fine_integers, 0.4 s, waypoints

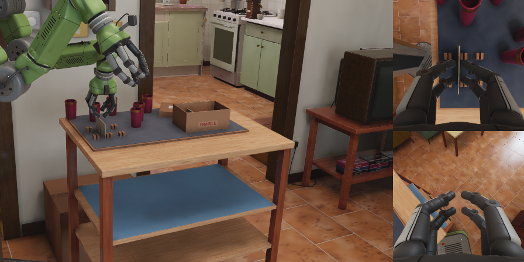R 512 -209 333, 62 -10 -78, -20 -98 -2, 10, tips 18 -13 147, 18 13 146, -18 13 146, -18 -13 146. L 300 219 96, -17 29 -94, 86 51 0, 10, tips 18 13 147, 18 -13 147, -18 -13 146, -18 13 147. Base. Camera 725 -1422 618, -4 94 -33, 100 6 6
51190,-20851,33276,29068,-3004,10319,972,1842,-1316,14680,1842,1256,14643,-1842,1307,14647,-1842,-1307,14649,30013,21865,9585,-14064,-24544,-2452,974,1832,1301,14701,1842,-1273,14672,-1842,-1258,14631,-1842,1262,14672,0,0,0

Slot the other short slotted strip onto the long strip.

51219,-20836,33266,29067,-2999,10300,1003,1842,-1320,14620,1842,1287,14654,-1842,1298,14700,-1842,-1297,14702,30211,22067,5707,-13991,-24459,-2550,959,1832,1259,14654,1842,-1266,14676,-1842,-1246,14643,-1842,1236,14639,20,7,-1
